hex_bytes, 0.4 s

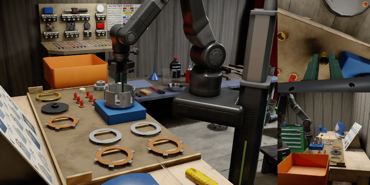R -67 403 1249, 0 100 0, 77 0 -63, 19. Base. Camera 1357, 1 32 95, 100 -2 0

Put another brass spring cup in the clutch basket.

5909E847B8107FA4F2EB1800800800
